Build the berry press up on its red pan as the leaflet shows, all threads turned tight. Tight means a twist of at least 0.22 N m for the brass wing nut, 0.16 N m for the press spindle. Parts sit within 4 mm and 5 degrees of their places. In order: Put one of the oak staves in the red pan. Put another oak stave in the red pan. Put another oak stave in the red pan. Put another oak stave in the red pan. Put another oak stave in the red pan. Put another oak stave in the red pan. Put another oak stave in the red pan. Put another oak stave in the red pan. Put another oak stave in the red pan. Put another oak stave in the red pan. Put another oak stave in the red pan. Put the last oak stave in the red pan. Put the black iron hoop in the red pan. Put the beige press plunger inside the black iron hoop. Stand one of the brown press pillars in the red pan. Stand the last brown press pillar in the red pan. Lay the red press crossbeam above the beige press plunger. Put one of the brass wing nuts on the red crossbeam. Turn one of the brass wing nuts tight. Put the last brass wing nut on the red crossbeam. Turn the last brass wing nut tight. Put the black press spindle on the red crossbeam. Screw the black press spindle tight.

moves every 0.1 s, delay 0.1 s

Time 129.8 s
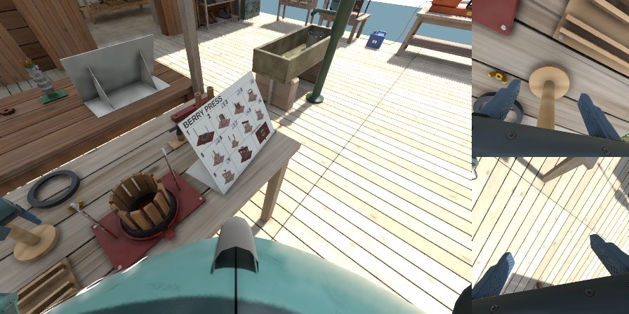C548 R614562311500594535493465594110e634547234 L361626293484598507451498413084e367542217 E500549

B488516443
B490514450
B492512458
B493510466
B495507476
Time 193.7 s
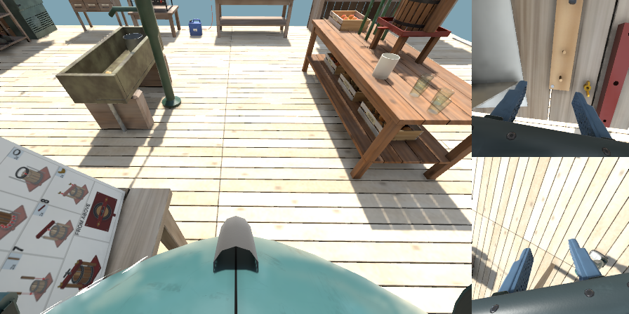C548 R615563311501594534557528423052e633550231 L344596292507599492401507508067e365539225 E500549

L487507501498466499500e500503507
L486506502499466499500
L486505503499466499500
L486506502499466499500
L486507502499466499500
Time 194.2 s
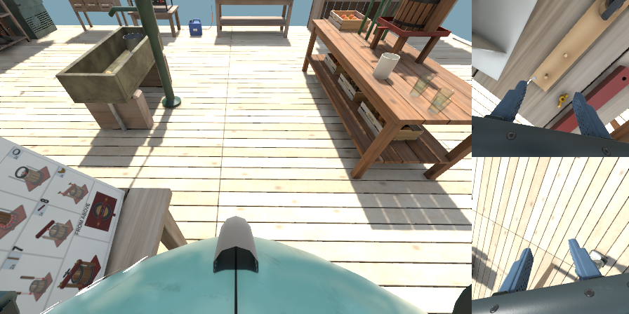C549 R615562311501594534557528423052e633550231 L337599293512599496415507447067e365539228 E500549

L486507502500466499500
L486506502500466499500
L486506502501465499500
L486506503501466499500
L485506502501466499500
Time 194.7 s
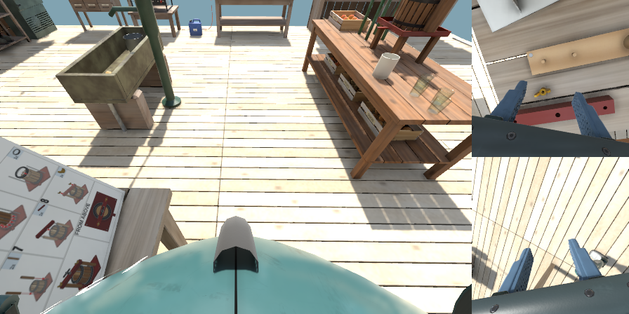C549 R615562311501594534557528423052e633550231 L329603294514599503463508407067e364539230 E500549

L485506503502466499500
L485506503502466499500
L485507502502465499500
L485507502502466499500
L484506502502466499500e501503500
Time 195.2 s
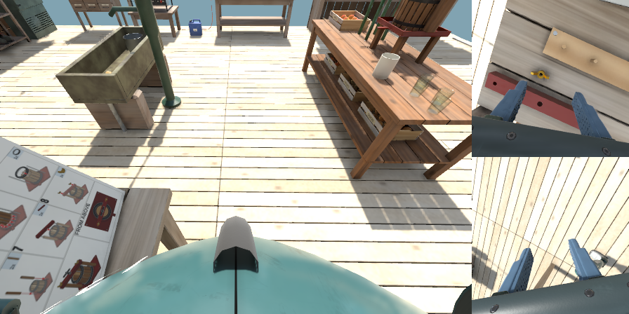C548 R615562311501594534557528423052e633550231 L321606295509599514525511404067e364539231 E500549

L484506502502466499500e501504502
L484506502502466499500
L485506502502466499500
L484507501502466499500
L484506502502466499500
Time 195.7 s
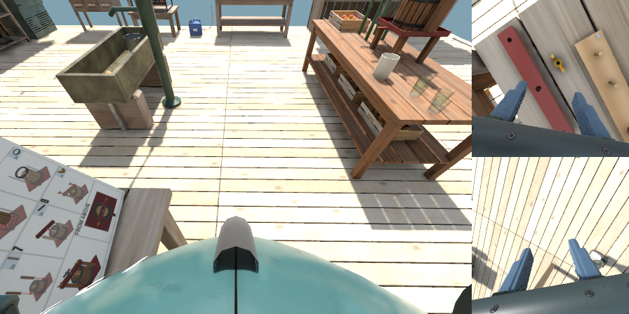C548 R615562311501594534557528423052e633550231 L313610296499598520577514438067e364539232 E500549

L484508501502466499500
L485511501501467499500
L487518501501472499500
L490524500501479500500
L495524500501488500500
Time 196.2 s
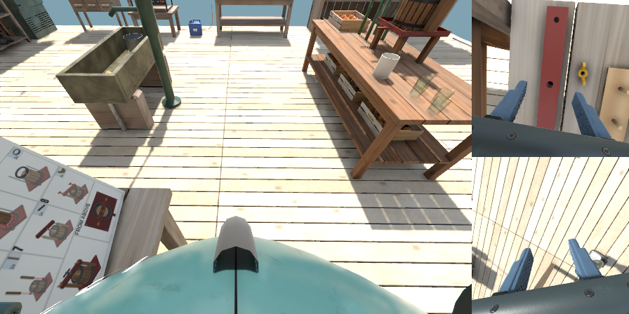C548 R615562311501594534557528423052e633550231 L305615297488597519599514492067e364539237 E500549

L498519500
L499510500
hold
hold
hold
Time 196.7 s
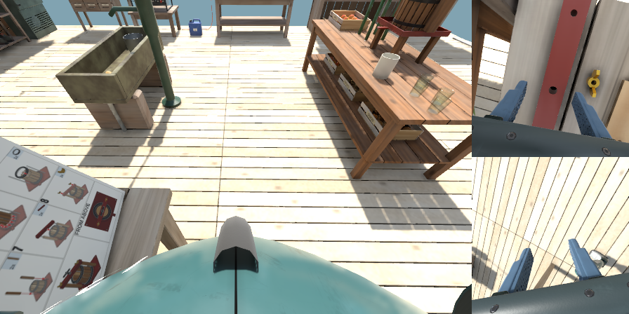C548 R615562311501594534557528423052e633550231 L303623296486597519599514502067e364540242 E500549

hold
L502505499
L502510499
L502516499
L501518500
L500517500
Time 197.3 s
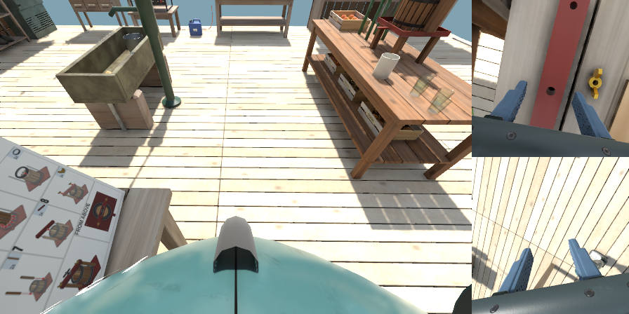C548 R615562311501594534557528423052e633550231 L304628296486597519599514502067e364541243 E500549

L500513500
L500507500
hold
hold
L500499501500500500460
L500500500500500500460
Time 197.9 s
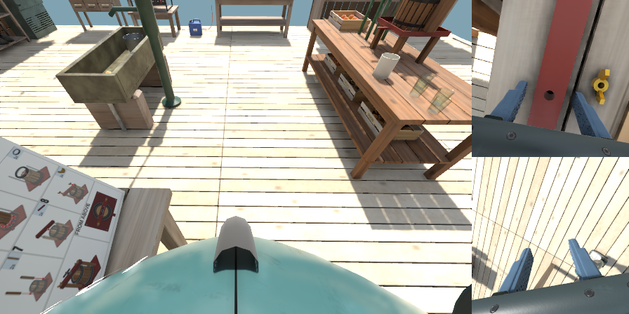C548 R615562311501594534557528423052e633550231 L304633296486597519599514502067e365543246 E500549

L500500500500500500460
L500500500500500500460
L500500500500500500460
L501500500500500500460
L501499500
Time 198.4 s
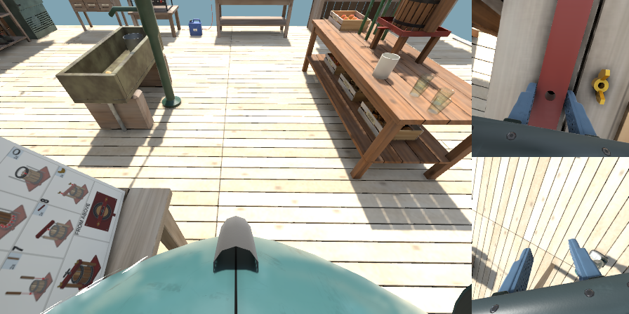C548 R615562311501594534557528423052e633550231 L304633296486597519599514502040e365543246 E500549

L501493501
L501485501
L504470503500501500500
L510457506501504500500
L520453511501508500500
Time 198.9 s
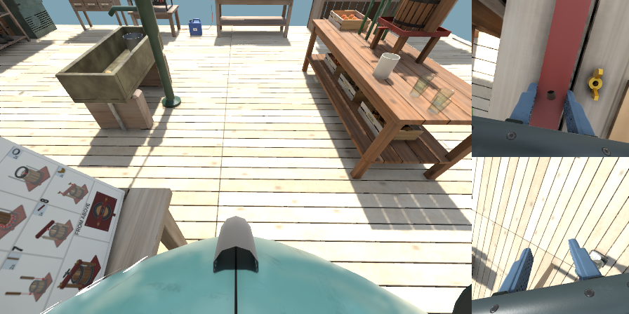C549 R615562311501594534557528423052e633550231 L306627296487597518599513501038e365541242 E500549

L528452515500511499500
L532453518500513499500
L533455518500513499500
L534457518500513498500
L535456519501513498500
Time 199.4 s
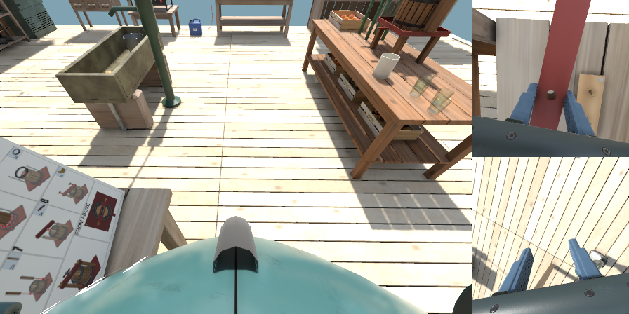C549 R615562311501594534557528423052e633550231 L319604304492598519598512482038e365538231 E500549

L535456518501513498500
L535456518500513498500
L535457518500514498500
L535457519500514498500
L535456519500514498500
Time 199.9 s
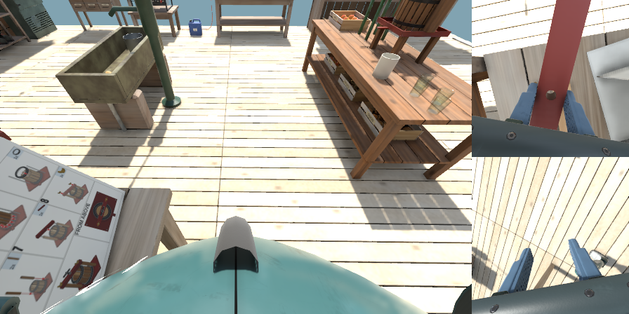C549 R615562311501594534557528423052e633550231 L336582313500598520591508460038e364537233 E500549

L535457518500513498500
L536457517500513498500
L538459515500514499500
L542464511500515499500
L547469505500515498500e503492513
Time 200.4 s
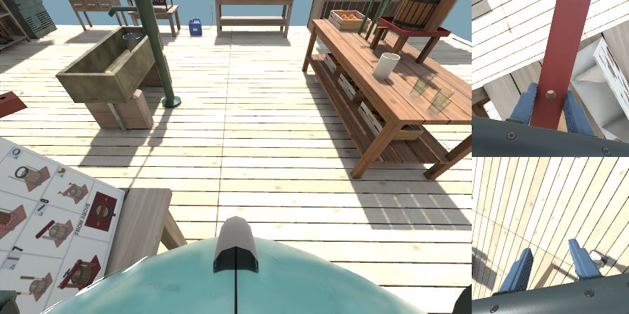C549 R615562311501594534557528423052e633550231 L355561323507598518579505439038e365535244 E500549

L551477497499515498500e502494506
L553485491499514499500e501496503
L553492486499514499500e500499499
L554496484499514498500
L554498483499513498500
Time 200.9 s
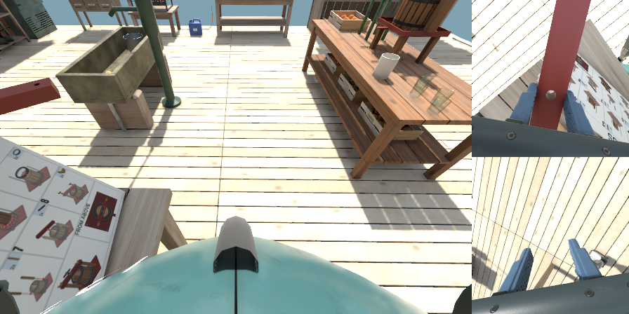C549 R615563311501594534557528423052e633550231 L381551321513598513560503420038e365533247 E500549

L553498483498513499500
L550498484498512499500
L546498485499511499500
L535499488499509498500
L523499492499506499500
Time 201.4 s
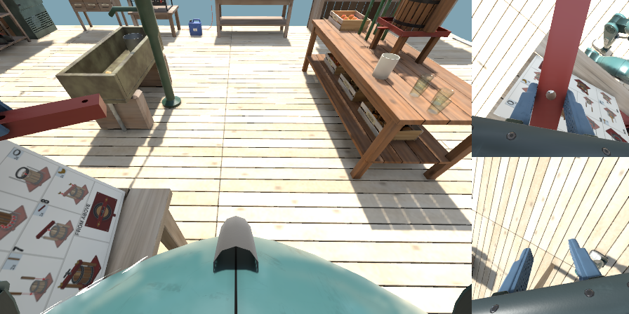C549 R615563311501594534557528423052e633550231 L408551313517598508540500409038e366532250 E500549

L511498497
hold
hold
hold
B500499503
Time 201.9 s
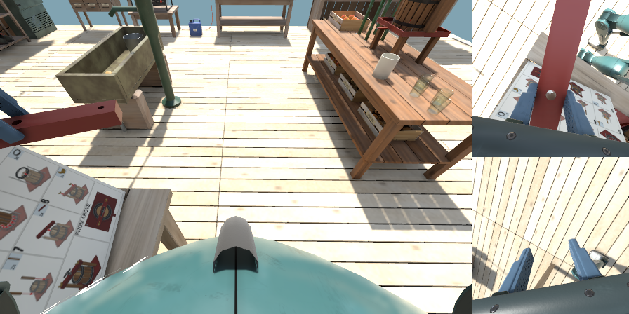C549 R615563311501594534557528423052e633550231 L414551311518598506536499407038e366532252 E500549

B499496513
B497493527
B496489541
B496485552
B495482562
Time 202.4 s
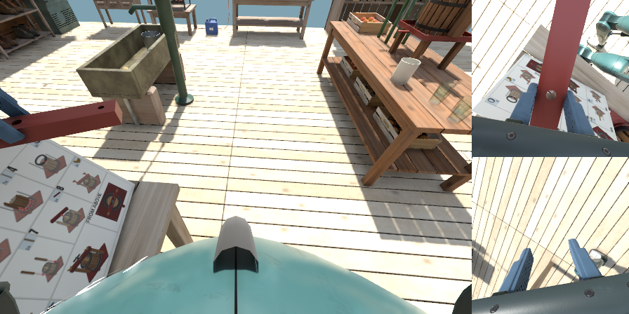C549 R615563311501594534557528423052e632550229 L414552311518598506536499407038e366532255 E500549

B495480569
B494479574
B494479576
B494479576
B495480572
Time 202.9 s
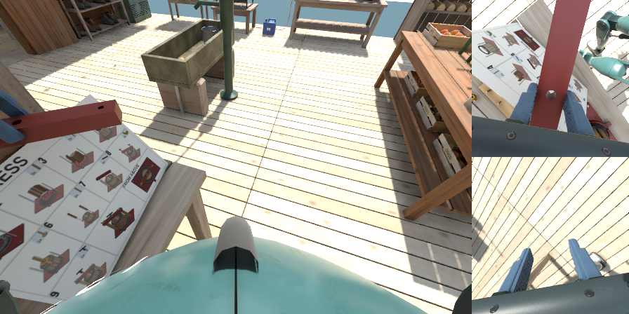C549 R615563311501594534557528423052e632550228 L414551311518598506536499407038e366532256 E500549

B495481566
B496484557
B497487546
B497491533
B498495519
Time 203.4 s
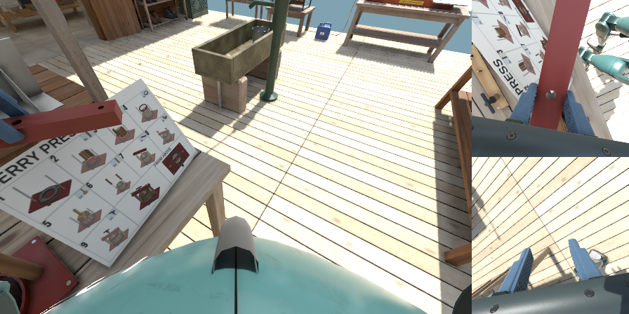C549 R615563311501594534557528423052e632550229 L414551311518598506536499407038e366532254 E500549

B500499509
B502501510
L500498500500500499500 B504503522
B506505537
B508508549
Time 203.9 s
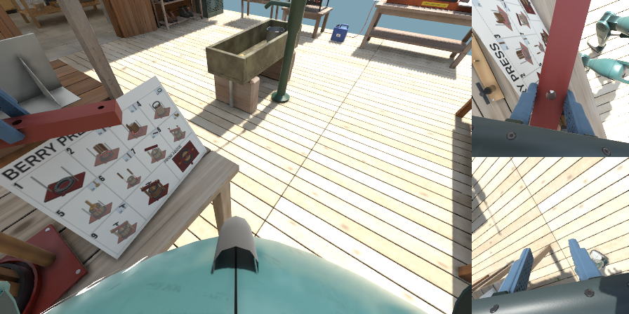C549 R615563311500594534557528423052e633550229 L414551311519598506536499407038e366532253 E500549

B510509559
B511510567
L500498500 B512511574
B513512577
B513512577
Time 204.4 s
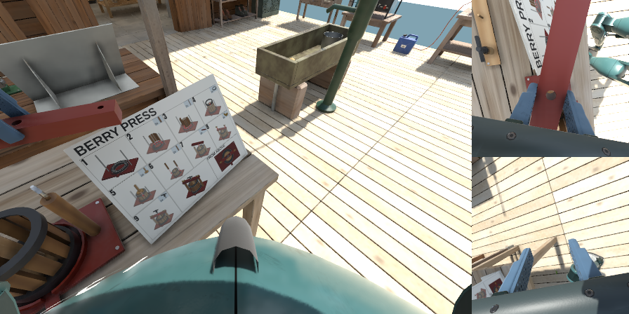C549 R615563311501594534557528423052e633550226 L414551311519598506536499407038e367532255 E500549

B512511575
B511510570
B510509563
B509508553
B507507543
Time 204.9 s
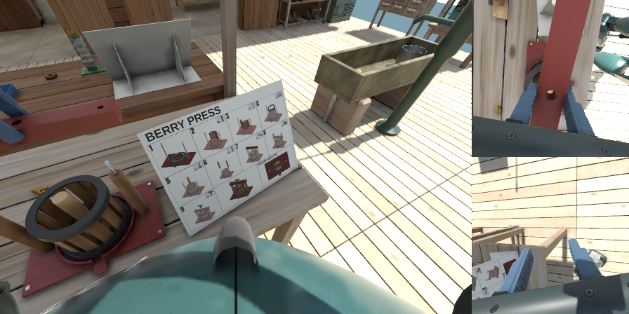C549 R615563311501594534557528423052e633550228 L414552311519598506536499407038e367532254 E500549

B505505530
B503502516
hold
hold
hold
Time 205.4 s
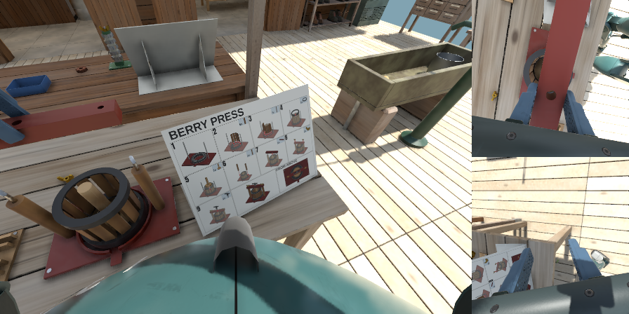C549 R615563311501594534557528423052e633550231 L414552311519598506536499407038e366532251 E500549

hold
hold
hold
L500503499
L501509498
L501520498
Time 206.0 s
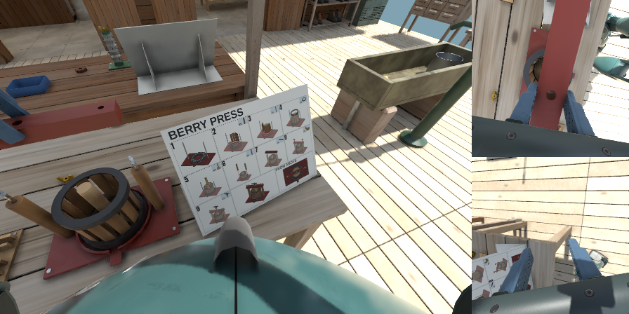C549 R615563311501594534557528423052e633550231 L414552311519598506536499407038e366532251 E500549

L501529498
L501534498
L500532499
L500523499
L500513499
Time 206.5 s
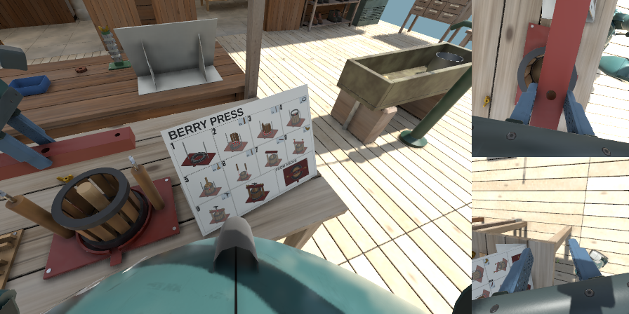C549 R615563311501594534557528423052e633550231 L414568310519598506536499407038e365535246 E500549

L500505499
hold
hold
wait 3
L501497500
hold
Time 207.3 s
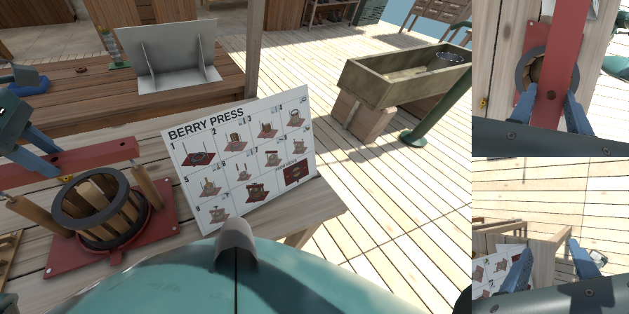C549 R615563311501594534557528423052e633550231 L414572310519598506536499407038e365536244 E500549

hold
hold
L500500500501500500500
L499503499
L499505499
L499505500
